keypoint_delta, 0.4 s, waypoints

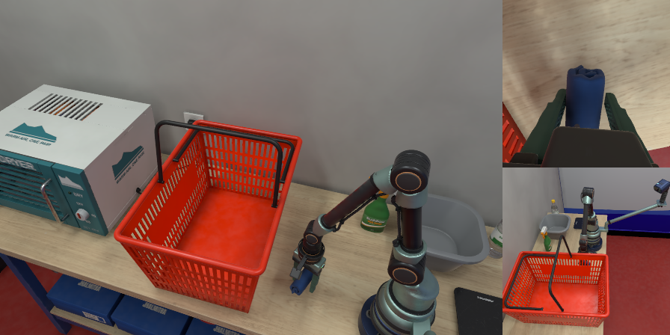R 163 930 556, -1 100 0, 77 1 -64, 47. Camera 1860, 1 66 75, 100 -1 0

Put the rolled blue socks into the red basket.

R519343491450475526437506531
